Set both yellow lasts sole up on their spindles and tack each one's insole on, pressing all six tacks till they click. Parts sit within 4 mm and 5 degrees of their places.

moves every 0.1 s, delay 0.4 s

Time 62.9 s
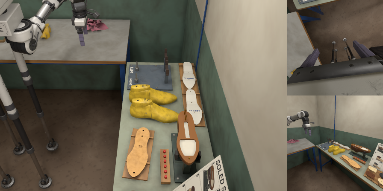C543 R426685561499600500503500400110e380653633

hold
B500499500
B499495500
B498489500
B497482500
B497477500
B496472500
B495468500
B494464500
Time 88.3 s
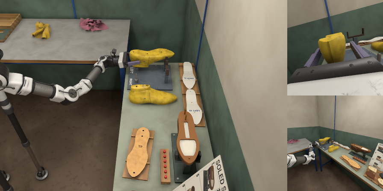C543 R498736595598482497497500400093e402745515

R473500482472500501500
R486499473465500501500e494515463
R495499466459500501500e497511456
R499500462456499501500e497508453
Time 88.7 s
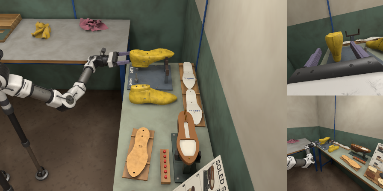C543 R481736596599484499498493400093e397752510

R500500462456499501500e497505454
R500499463456498501500e500500456
R500498463456498501500e505493456
R501497463455498501500e510485455
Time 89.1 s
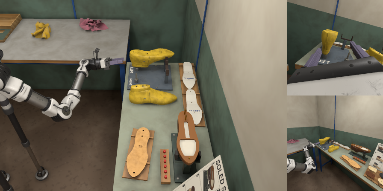C543 R473736586599488506499448414093e394759495

R501498463454498501500e514478456
R500498463454498501500e517472457
R500498464455498501500e519466459
R501498465456498500500e519461462
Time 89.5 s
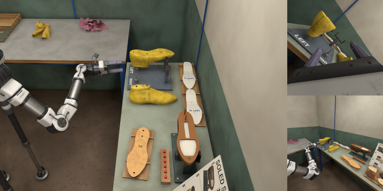C543 R472735570599496514502408461093e394759476

R501498466456497500500
R500498466456497501500
R500498466455497501500
R500498467455497500500
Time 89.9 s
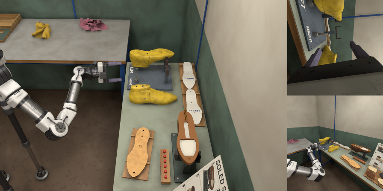C543 R472735555598508516504403524093e400748458

R501498468456497500500
R500499470459497500500
R500499475467497500500e507456488
R500500483477498501500
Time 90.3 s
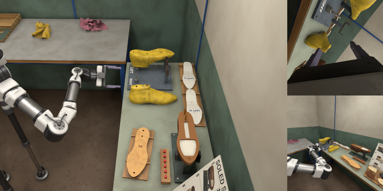C543 R471734541598518512502436577093e406729444

R500500491487499501500
hold
R500500499499500500500
hold
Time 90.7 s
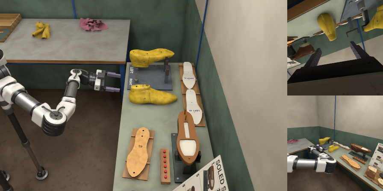C543 R471734529597523505498488599093e410709436

hold
R503503501
R506509501
R512518501
R519527502
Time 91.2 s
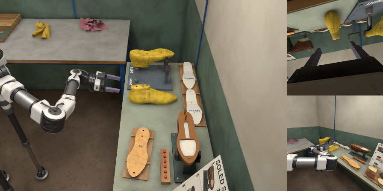C543 R471734527597524503497500600093e411705436

R525533502
R528535502
R530530502
R531522502
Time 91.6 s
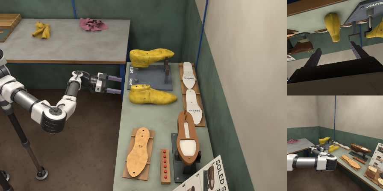C543 R474737527597524503497500600093e411706436

R531515501
R531510501
R527506501
R521502501
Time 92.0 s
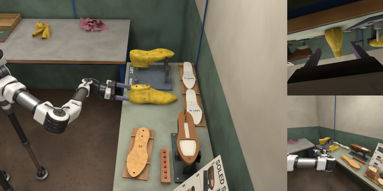C543 R485751528597524503497500600093e412712440

R514501501
R509500500
R505500500
hold
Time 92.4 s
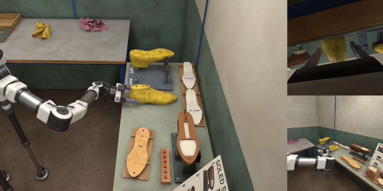C543 R498756528597524503497500600093e414713445

hold
R500500500500500500460
R500500500500500500460
R500500500500500500460
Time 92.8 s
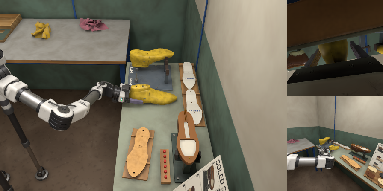C543 R502756528597524503497500600093e415713446

hold
R500500500500500500460
R500500500500500500460
R500500500500500500490
R500500500500500500490
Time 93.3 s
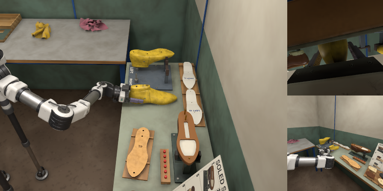C543 R502756528597524503497500600073e415713446

R500500500500500500490
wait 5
R500496499504500502500
R500493498510500504500
R501487497518501507500
R500483495524502508500
R500482493528503509500
R500484492531504508500e483513481
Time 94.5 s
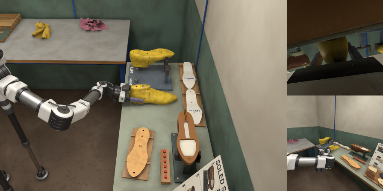C543 R502755528596526504497497600070e415713446

R501488491531505506500
R500491491531505505500
R500494491531506504500
R500496491532506503500
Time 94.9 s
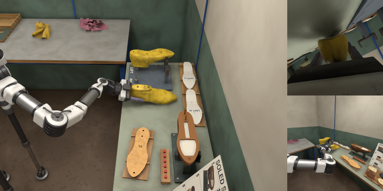C543 R502749526593536512503462593070e410715439

R499495493533507502500
R499490495533506500500
R499474501532506497500
R499459506531505493500
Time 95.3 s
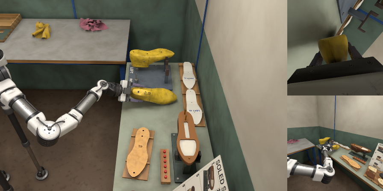C543 R503746522592535520513426566070e401724434

R499449513532505491500
R500447518533504490500
R500453523535504491500
R500461525536503492500e495530551
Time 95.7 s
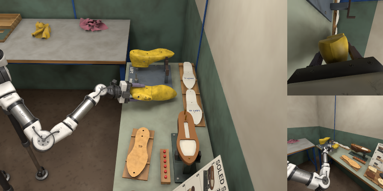C543 R503740521594523526517404524070e391741436

R499474531537502494500e494526555
R499483535537502496500e495521557
R498492541538501498500e496515557
R498496542538501499500e500508552
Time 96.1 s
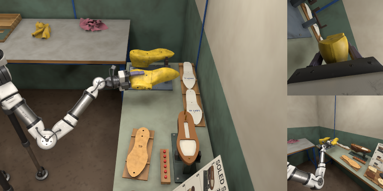C543 R503720528597499525505403476070e388754451

R499497543537501500500
R499498543536501499500
R499499543535500497500
R499503539533500496500
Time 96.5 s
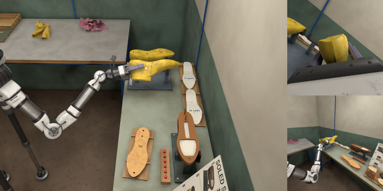C543 R503715542597484516500429430070e387763474

R500508530527500493500
R500513520520499491500
R500513511513499492500
R500508506508499494500
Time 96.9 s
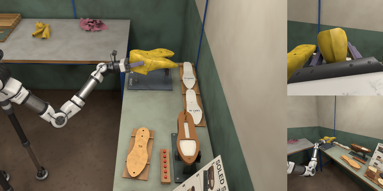C543 R504716558597478504498472404069e389762492

R500502502
R499500501
R499498500500500498500
hold
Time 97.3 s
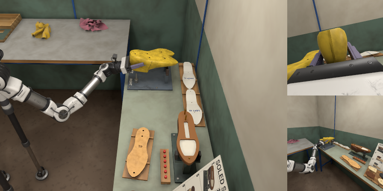C543 R504722566595468498497498400069e391760500

R500497500
hold
R500499500
R500502500
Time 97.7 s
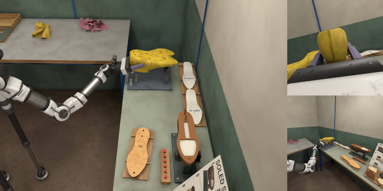C543 R504723566594467497497500400069e391760500

R500504500
R500504500500500499500
R500504500
R500504500
R500504500500500500500
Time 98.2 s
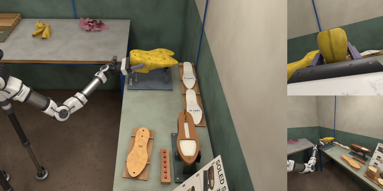C543 R504724566594467497497500400069e391760500

R500504500
R500505501
R499505501499499501500
R498505502
